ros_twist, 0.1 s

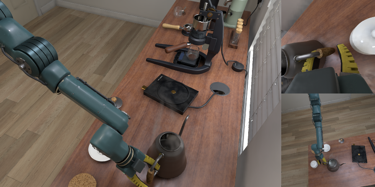R 566 -56 66, 57 14 -81, -20 -93 -30, 55. Base. Camera 641 -354 789, -26 64 -72, 92 39 2

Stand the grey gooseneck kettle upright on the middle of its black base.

twist: {linear: {x: 0.009, y: -0.004, z: 0.000}, angular: {x: 0.00, y: 0.00, z: 0.00}}
gripper: {position: 0.054}
cmd_vel: {linear: {x: 0.000, y: 0.000}, angular: {z: 0.00}}
